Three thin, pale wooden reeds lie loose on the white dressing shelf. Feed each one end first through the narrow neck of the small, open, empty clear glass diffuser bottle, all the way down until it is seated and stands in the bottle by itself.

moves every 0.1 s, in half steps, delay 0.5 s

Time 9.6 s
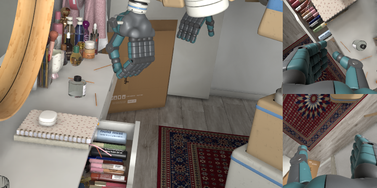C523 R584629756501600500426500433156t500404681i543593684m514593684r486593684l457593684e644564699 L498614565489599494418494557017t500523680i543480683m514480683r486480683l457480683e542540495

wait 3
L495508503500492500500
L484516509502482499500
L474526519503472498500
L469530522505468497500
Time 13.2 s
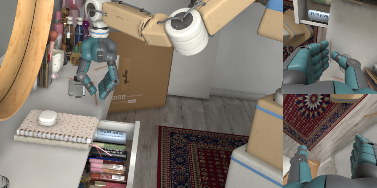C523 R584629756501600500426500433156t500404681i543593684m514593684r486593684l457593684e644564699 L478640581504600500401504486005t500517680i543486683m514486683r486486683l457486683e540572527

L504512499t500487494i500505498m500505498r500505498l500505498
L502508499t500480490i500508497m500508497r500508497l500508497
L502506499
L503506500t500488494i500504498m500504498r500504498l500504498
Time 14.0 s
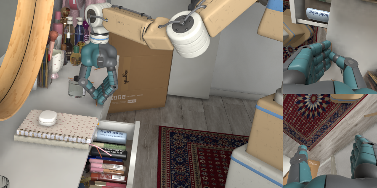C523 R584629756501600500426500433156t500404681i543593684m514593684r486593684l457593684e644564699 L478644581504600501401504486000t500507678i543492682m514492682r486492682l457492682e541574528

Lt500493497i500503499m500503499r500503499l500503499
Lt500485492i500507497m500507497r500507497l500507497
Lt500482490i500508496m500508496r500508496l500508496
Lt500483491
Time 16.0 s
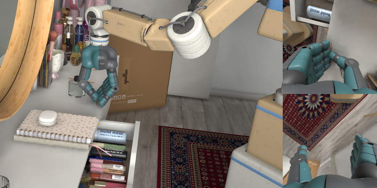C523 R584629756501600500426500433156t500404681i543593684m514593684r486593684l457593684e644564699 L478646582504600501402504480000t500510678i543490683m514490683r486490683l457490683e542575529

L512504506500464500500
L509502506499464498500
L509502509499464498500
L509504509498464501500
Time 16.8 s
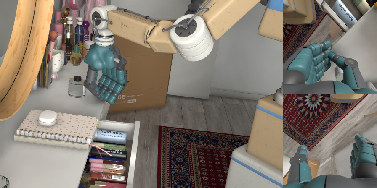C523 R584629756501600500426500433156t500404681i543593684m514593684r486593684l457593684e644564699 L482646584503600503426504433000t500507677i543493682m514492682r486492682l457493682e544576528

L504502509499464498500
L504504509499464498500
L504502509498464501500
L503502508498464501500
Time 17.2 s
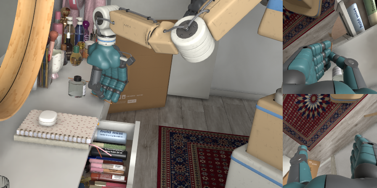C523 R584629756501600500426500433156t500404681i543593684m514593684r486593684l457593684e644564699 L483646586502600504444504417000t500507677i543493682m514492682r486492682l457493682e545577528

L503502508500464500500
L501502509500466500500
L500504507500470500500
L502502506500476500500
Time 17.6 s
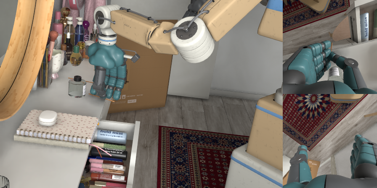C523 R584629756501600500426500433156t500404681i543593684m514593684r486593684l457593684e644564699 L483646588502600504468504405000t500507677i543493682m514492682r486492682l457493682e545578529

L502502503500486500500
hold
hold
L502504499
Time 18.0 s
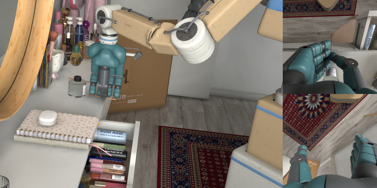C523 R584629756501600500426500433156t500404681i543593684m514593684r486593684l457593684e644564698 L483646590500600504497504400000t500507677i543493682m514493682r486493682l457493682e545579531

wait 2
L503494500t500485493i500506498m500506498r500506498l500506498
L503486500t500494497i500500499m500500499r500500499l500500499
L503478500497506502500t500508501i500493500m500493500r500493500l500493500
L503474500493512505500t500516503i500489501m500492501r500492501l500489501
L506478501491520509500i500490501m500491501r500491501l500490501
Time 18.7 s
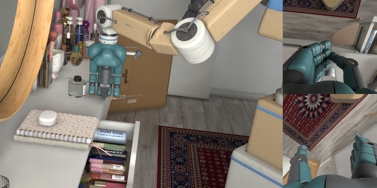C523 R584629756501600500426500433156t500404681i543593684m514593684r486593684l457593684e644564698 L483646591500600504506504400000t500507677i543493682m514493682r486493682l457493682e545579531

L507484500487526512500m500493501r500493501
L513490501485530513500
L517494503485532513500
L517498500483530514500
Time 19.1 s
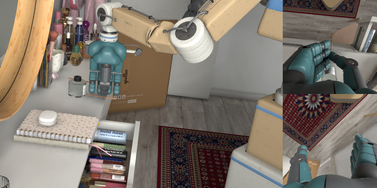C523 R584629756501600500426500433156t500404681i543593684m514593684r486593684l457593684e644564699 L483644591499600503504503400000t500507677i543490682m514490682r486490682l457490682e545579531

L520498500483530514500
L521498502485530513500
L523500501485530513500
L522502499485530513500
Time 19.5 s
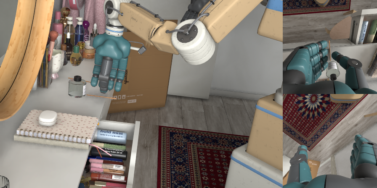C523 R584629756501600500426500433156t500404681i543593684m514593684r486593684l457593684e644564698 L484640591491599496486494401014t500521680i543481683m514481683r486481683l457481683e547581532

L522502499485530513500
L522504499483532514500
L522504499484532516500
L522504499486530515500
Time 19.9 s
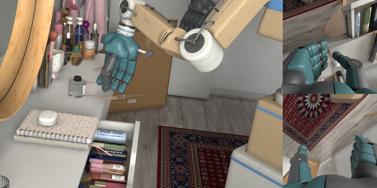C523 R584629756501600499426500433156t500404681i543593684m514593684r486593684l457593684e644564698 L487639591478597488465481408016t500522680i543480683m514480683r486480683l457480683e554587534

L522506499485530513500
L517508500485530513500
L517508500483530514500
L517510500484530516500
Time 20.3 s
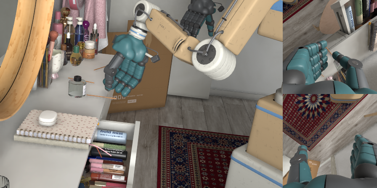C523 R584629756501600500426500433156t500404681i543593684m514593684r486593684l457593684e644564698 L491639591465592483448466422016t500522680i543480683m514480683r486480683l457480683e565594536

L517510500486530515500
L518512497485530513500
L516512498486530515500
L514514500486532515500
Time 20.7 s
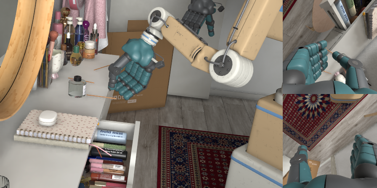C523 R584629756501600500426500433156t500404681i543593684m514593684r486593684l457593684e644564698 L494640591453587483437454437016t500522680i543480683m514480683r486480683l457480683e578599537

L513514498485532513500
L513514498485530513500
L513516498486530515500
L510516497486532515500
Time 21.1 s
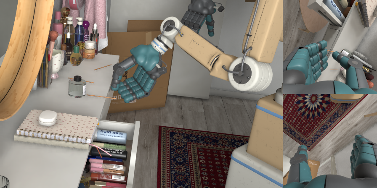C523 R584629756501600499426500433156t500404681i543593684m514593684r486593684l457593684e644564698 L497642591441579486431441459016t500522680i543480683m514480683r486480683l457480683e593602537

L510516497486532515500
L510516497486532515500
L509518496485530513500
L508518497485530513500
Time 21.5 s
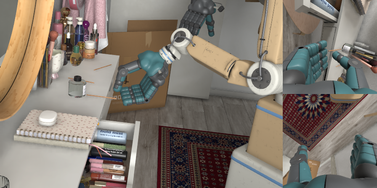C523 R584629756501600499426500433156t500404681i543593684m514593684r486593684l457593684e644564699 L500644591429570493431429486016t500522680i543480683m514480683r486480683l457480683e606602535

L503514498487530512500
L500514497487530512500
L495512496488528511500
L486510498491520509500
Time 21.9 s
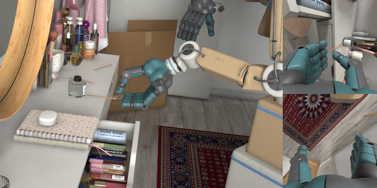C523 R584629756501600499426500433156t500404681i543593684m514593684r486593684l457593684e644563699 L501647591421561504439421510016t500522680i543480683m514480683r486480683l457480683e615600531

L479504498495514506500
L484502499498508504500
L496500501
hold
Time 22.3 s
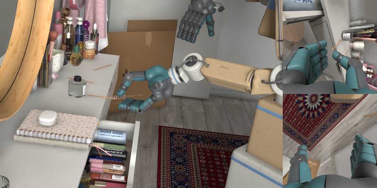C523 R585629756501600499426500433156t500404681i543593684m514593684r486593684l457593684e644563699 L502650591418555515452418531016t500522680i543480683m514480683r486480683l457480683e618598526

hold
hold
hold
hold
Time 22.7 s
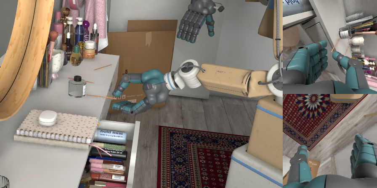C523 R584629756501600499426500433156t500404681i543593684m514593684r486593684l457593684e644563699 L498652590417551522460418540016t500522680i543480683m514480683r486480683l457480683e613597521

hold
hold
L503502500
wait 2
L502502499
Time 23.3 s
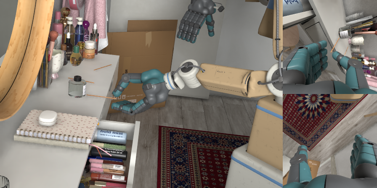C523 R584629756501600500426500433156t500404681i543593684m514593684r486593684l457593684e644563699 L498651591417551523460418540016t500522680i543480683m514480683r486480683l457480683e613597521

hold
L500502500
L493500500
L486498500
L487498499
L490498497
L494498499498500501500
L500500500
hold
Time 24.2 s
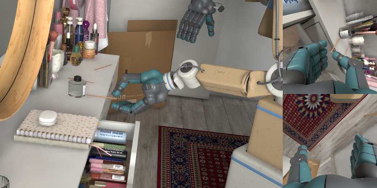C523 R584629756501600500426500433156t500404681i543593684m514593684r486593684l457593684e644563699 L497652591417551523460417540016t500522680i543480683m514480683r486480683l457480683e612597521

Lt500498500i500503500m500503500r500503500l500503500
Lt500495500i500505500m500505500r500505500l500505500
hold
Lt500495500i500505500m500505500r500505500l500505500
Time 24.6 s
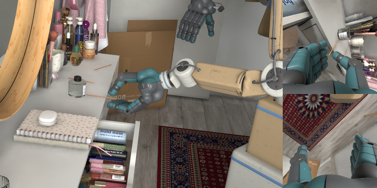C523 R584629756501600500426500433156t500404681i543593684m514593684r486593684l457593684e644563699 L494651591417551522460418540016t500522680i543480683m514480683r486480683l457480683e609597521

Lt500495500i500505500m500505500r500505500l500505500
Lt500495500i500505500m500505500r500505500l500505500
Lt500495500i500505500m500505500r500505500l500505500
Lt500495500i500505500m500505500r500505500l500505500
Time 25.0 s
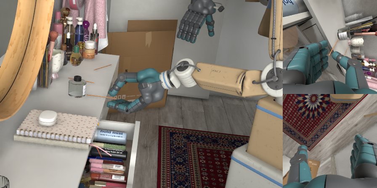C523 R584629756501600500426500433156t500404681i543593684m514593684r486593684l457593684e644563699 L495651591417551522460418540011t500520680i543483683m514483683r486483683l457483683e609597521

Lt500499500i500501500m500501500r500501500l500501500
Lt500497498i500501499m500501499r500501499l500501499
Lt500496498
Lt500495498i500502499m500502499r500502499l500502499
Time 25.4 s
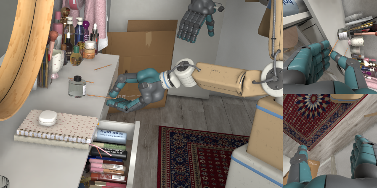C523 R584629756501600500426500433156t500404681i543593684m514593684r486593684l457593684e644563699 L495651591417551522460418540000t500515680i543489684m514489684r486489684l457489684e609597521

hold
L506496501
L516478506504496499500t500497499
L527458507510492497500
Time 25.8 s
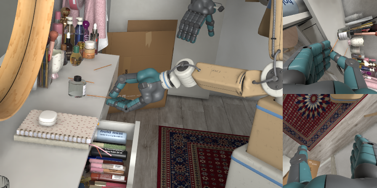C523 R584629756501600500426500433156t500404681i543593684m514593684r486593684l457593684e644563699 L495651591417551522460418540000t500513680i543491683m514491683r486491683l457491683e609597521

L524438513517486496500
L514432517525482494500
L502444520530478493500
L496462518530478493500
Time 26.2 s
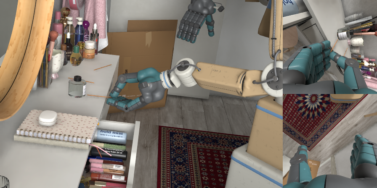C523 R584629756501600500426500433156t500404681i543593684m514593684r486593684l457593684e644563699 L495650591417551522460418540000t500512680i543491683m514491683r486491683l457491683e610597521

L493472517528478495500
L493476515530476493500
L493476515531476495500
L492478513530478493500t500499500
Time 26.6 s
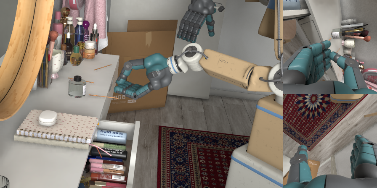C523 R585629756501600499426500433156t500404681i543593684m514593684r486593684l457593684e644563699 L499637594417551521453415522000t500511679i543492683m514492683r486492683l457492683e615597522

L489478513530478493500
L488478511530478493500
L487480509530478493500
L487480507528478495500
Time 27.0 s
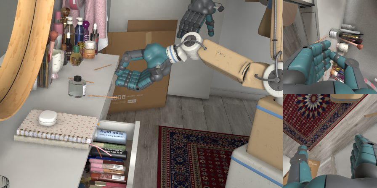C523 R584629756501600500426500433156t500404681i543593684m514593684r486593684l457593684e644563699 L497631598416552518446416494000t500511679i543492683m514492683r486492683l457492683e613599526

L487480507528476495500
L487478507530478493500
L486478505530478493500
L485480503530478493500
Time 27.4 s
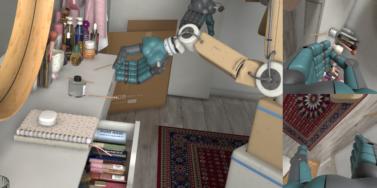C523 R584629756501600500426500433156t500404681i543593684m514593684r486593684l457593684e644563699 L495626600417553516445423467000t500511680i543492683m514492683r486492683l457492683e609600529

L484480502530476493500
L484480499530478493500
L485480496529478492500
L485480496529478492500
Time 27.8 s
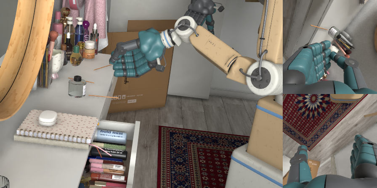C523 R584629756501600499426500433156t500404681i543593684m514593684r486593684l457593684e644564699 L491621602417554513449436442000t500511680i543492683m514492683r486492683l457492683e602601531

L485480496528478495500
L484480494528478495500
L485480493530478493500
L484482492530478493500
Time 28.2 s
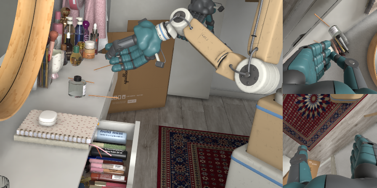C523 R584629756501600499426500433156t500404681i543593684m514593684r486593684l457593684e644564699 L487617602418556512458455421000t500511680i543492683m514492683r486492683l457492683e594600531

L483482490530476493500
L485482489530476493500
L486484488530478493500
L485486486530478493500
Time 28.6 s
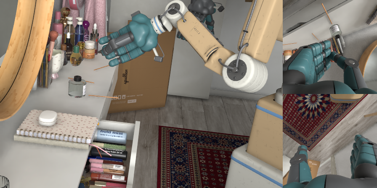C523 R584629756501600499426500433156t500404681i543593684m514593684r486593684l457593684e644564698 L483612601420558511470476408000t500511680i543492683m514492683r486492683l457492683e584598528

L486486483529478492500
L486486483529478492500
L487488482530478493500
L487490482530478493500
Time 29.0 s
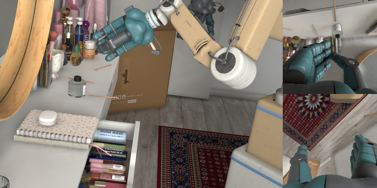C523 R584629756501600499426500433156t500404681i543593684m514593684r486593684l457593684e644564698 L480608599421561510487499401000t500511680i543492683m514492683r486492683l457492683e575594524

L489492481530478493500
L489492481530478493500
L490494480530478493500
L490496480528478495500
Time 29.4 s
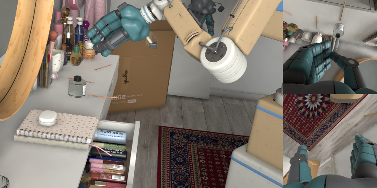C523 R584629756501600500426500433156t500404681i543593684m514593684r486593684l457593684e644564699 L476605596423563511504522402000t500511680i543492683m514492683r486492683l457492683e565586517

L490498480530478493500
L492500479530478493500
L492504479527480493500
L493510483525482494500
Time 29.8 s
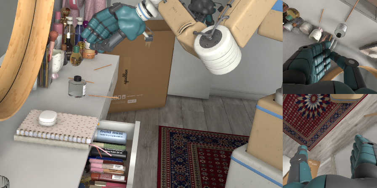C523 R584629756501600500426500433156t500404681i543593684m514593684r486593684l457593684e644564699 L472604592425565513521542412000t500511680i543492683m514492683r486492683l457492683e559578510

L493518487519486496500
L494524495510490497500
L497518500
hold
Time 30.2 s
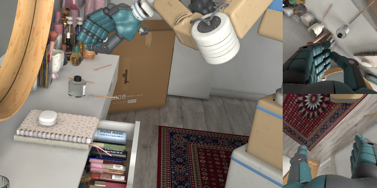C523 R584629756501600500426500433156t500404681i543593684m514593684r486593684l457593684e644564699 L470604587426566514538558428000t500511680i543492683m514492683r486492683l457492683e555569503

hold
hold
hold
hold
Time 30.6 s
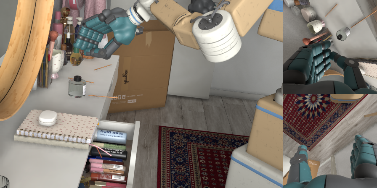C523 R584629756501600500426500433156t500404681i543593684m514593684r486593684l457593684e644564699 L468608585427566515546565440000t500511680i543492683m514492683r486492683l457492683e555566500

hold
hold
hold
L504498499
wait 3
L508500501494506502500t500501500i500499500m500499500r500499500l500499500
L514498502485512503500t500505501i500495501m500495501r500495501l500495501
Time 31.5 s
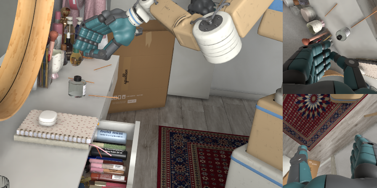C523 R584629756501600500426500433156t500404681i543593684m514593684r486593684l457593684e644564699 L467608585427566515546565439000t500511680i543492683m514492683r486492683l457492683e555567501

L520498503476518505500t500510501i500490501m500492501r500492501l500490501
L522498504470522507500t500511500i500490500m500490500r500490500l500490500
L522498504470522507500t500508500
L522498504470522507500t500505500
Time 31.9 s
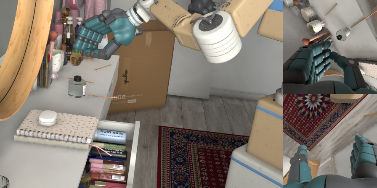C523 R584629756501600500426500433156t500404681i543593684m514593684r486593684l457593684e644564699 L468608585427566515546564439000t500511680i543492683m514492683r486492683l457492683e555567501

L521498502470522507500i500498500m500498500r500498500l500498500
L522498504470522507500
L524500503469522508500
L523500505469522508500
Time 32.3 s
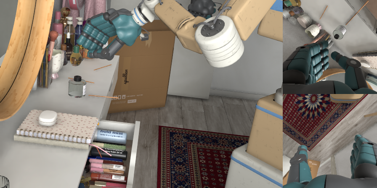C523 R584629756501600500426500433156t500404681i543593684m514593684r486593684l457593684e644564699 L471607586426566514535555424007t500518680i543485684m514485684r486485684l457485684e557570502

L523500505470522507500
L522500504470522507500
L524502503470522507500
L522504504470522507500
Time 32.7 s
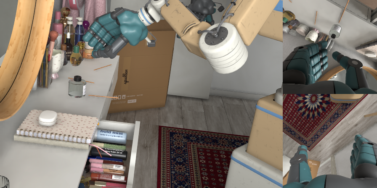C523 R584629756501600500426500433156t500404681i543593684m514593684r486593684l457593684e644564699 L476607587425565511516535408015t500522680i543481683m514481683r486481683l457481683e561575504

L522506504470522507500
L522508504470522507500
L522510504469522508500
L522512504469522508500
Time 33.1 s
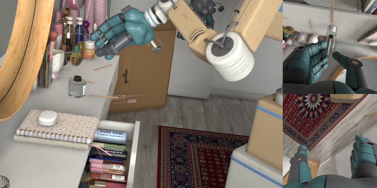C523 R584629756501600500426500433156t500404681i543593684m514593684r486593684l457593684e644564699 L480607587423563509498513401016t500522680i543481683m514481683r486481683l457481683e567581507

L522514504470522507500
L521516502470522507500
L520520503470522507500
L520522503469522505500
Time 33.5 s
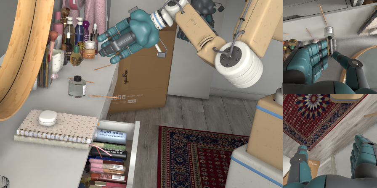C523 R584629756501600500426500433156t500404681i543593684m514593684r486593684l457593684e644564699 L484608588422561509483493402016t500522680i543481683m514481683r486481683l457481683e574586510

L521524505470524507500
L522526504470524507500
L521530502470522507500
L520532503470522507500
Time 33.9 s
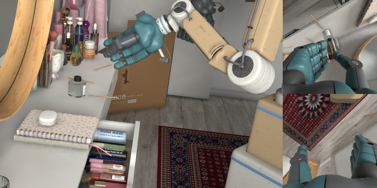C523 R584629756501600500426500433156t500404681i543593684m514593684r486593684l457593684e644564699 L488611589419559508467466412016t500522680i543481683m514481683r486481683l457481683e584592514

L520538503469524508500
L518538504469524508500
L520540503470522507500
L520540503472522505500
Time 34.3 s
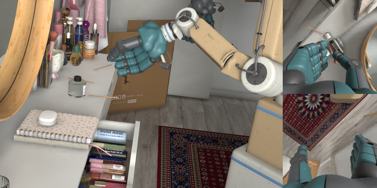C523 R584629756501600500426500433156t500404681i543593684m514593684r486593684l457593684e644563699 L492616590418557509455446429016t500522680i543481683m514481683r486481683l457481683e595596518

L517544503470522507500
L517546503470522507500
L517546503470524507500
L517544503470524507500
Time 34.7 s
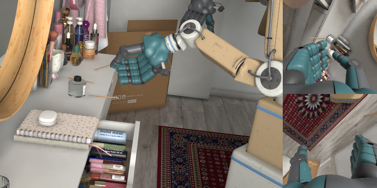C523 R584629756501600500426500433156t500404681i543593684m514593684r486593684l457593684e644563699 L496624591417554510448429452016t500522680i543481683m514481683r486481683l457481683e606598522

L516544501469522505500
L516544501469522505500
L514546502470524507500
L510542503472522505500
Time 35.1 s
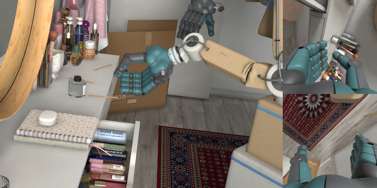C523 R584629756501600500426500433156t500404681i543593684m514593684r486593684l457593684e644563699 L498632592416553511446419475016t500522680i543481683m514481683r486481683l457481683e615598526

L504538502472522505500
L498530501476520505500
L489520498481516504500
L482508498487510502500
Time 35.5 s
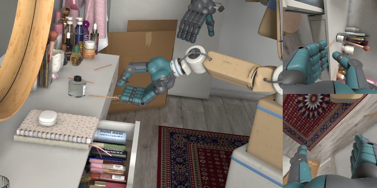C523 R584629756501600500426500433156t500404681i543593684m514593684r486593684l457593684e644563699 L501642592415552514449414504016t500522680i543481683m514481683r486481683l457481683e620598528

L487504499493504500500
hold
hold
hold
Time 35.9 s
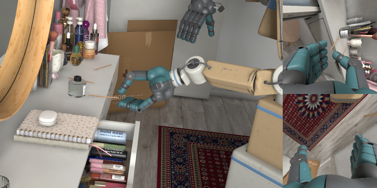C523 R584629756501600499426500433156t500404681i543593684m514593684r486593684l457593684e644563699 L502650593416551517456416532016t500522680i543481683m514481683r486481683l457481683e620598528

hold
hold
hold
hold
